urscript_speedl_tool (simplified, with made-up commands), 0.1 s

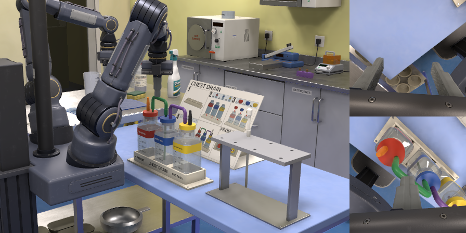R -60 398 1797, 0 100 1, 100 0 -9, 0. L -267 392 2039, 0 100 -1, -12 -1 -99, 74. Base. Camera 1534, 0 26 97, 100 -1 0

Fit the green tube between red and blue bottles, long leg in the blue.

right: speedl(in_tool([0.001, 0.002, 0.031, 0.00, 0.00, 0.00]), a=5)
right: rq_move(254)
left: speedl(in_tool([0.000, 0.000, 0.000, 0.00, 0.00, 0.00]), a=5)
left: rq_move(83)
set_base([0.000, 0.000, 0.00])
